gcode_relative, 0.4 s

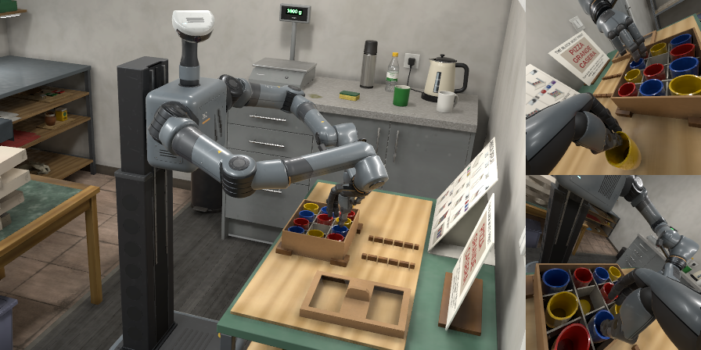R 573 -115 108, -9 3 -100, -59 80 8, 37, tips 17 20 123, 26 74 125, 6 73 125, -13 41 65. L 579 104 71, -2 -7 -100, -70 71 -3, 0, tips 16 -38 125, 24 -53 125, 6 -53 125, -13 -41 67. Base. Camera 824 -1721 878, -27 89 -37, 95 31 5

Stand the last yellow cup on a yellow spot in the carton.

T1 G91 G1 X8.0 Y-21.0 Z4.7 A-0.1 B-0.5 C-16.5 S38.5
T2 M100 (thumb) 3.8 -23.3 -13.3
T2 M100 (index) -1.4 13.9 -7.1
T2 M100 (middle) 0.0 11.9 -7.6
T2 M100 (ring) 0.1 0.0 -3.1
